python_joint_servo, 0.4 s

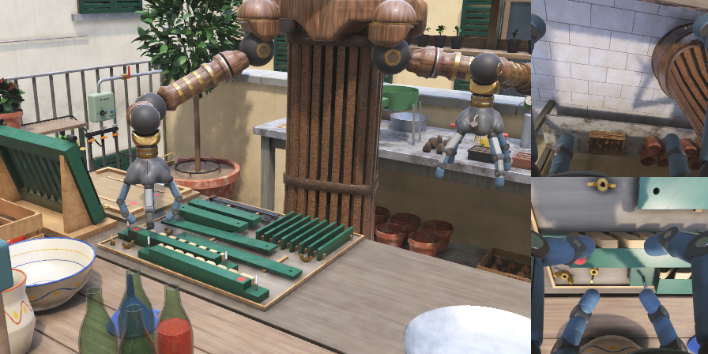R joints 46 65 -77 87 64 -99 5, 754 -291 101, 1 0 -100, 86 52 1, 82, tips 0 -51 179, 51 0 179, 0 51 179, -51 0 179. L joints 105 81 -83 130 88 -101 154, 395 549 244, 0 0 -100, 63 -77 0, 195, tips 0 110 179, 110 0 179, 0 -110 179, -110 0 179. Torso joints 397. Base. Camera 2085 582 728, -89 -35 -31, -37 93 1
right.servo_j([0.795, 1.130, -1.349, 1.513, 1.110, -1.735, 0.083])
right.gripper.move(0.082)
right.move_thumb(0.000, -0.051, 0.179)
right.move_index(0.051, 0.000, 0.179)
right.move_middle(0.000, 0.051, 0.179)
right.move_ring(-0.051, 0.000, 0.179)
left.servo_j([1.832, 1.420, -1.450, 2.276, 1.530, -1.760, 2.688])
left.gripper.move(0.195)
left.move_thumb(0.000, 0.110, 0.179)
left.move_index(0.110, 0.000, 0.179)
left.move_middle(0.000, -0.110, 0.179)
left.move_ring(-0.110, 0.000, 0.179)
torso.move(0.397)
base.move(0.000, 0.000, 0.000)

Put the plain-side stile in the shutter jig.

right.servo_j([0.850, 1.082, -1.388, 1.493, 1.067, -1.691, 0.022])
right.gripper.move(0.083)
right.move_index(0.051, 0.000, 0.178)
right.move_middle(0.000, 0.051, 0.178)
left.servo_j([1.832, 1.418, -1.454, 2.274, 1.526, -1.759, 2.687])
torso.move(0.398)
